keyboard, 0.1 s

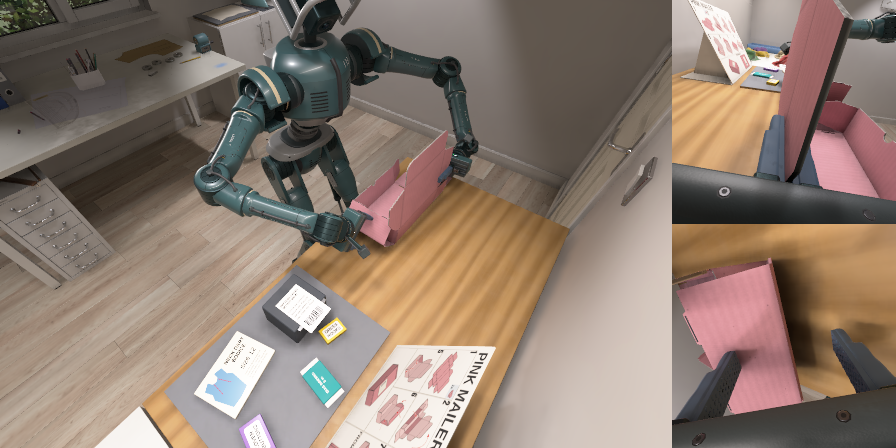R 65 723 589, 44 73 53, -46 69 -56, 85. L 321 680 775, -64 0 -77, -77 8 64, 2. Base. Camera 1621, -1 76 65, 100 1 0

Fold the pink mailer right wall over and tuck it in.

R> d7 r2 w8 i1 l1 L> x2
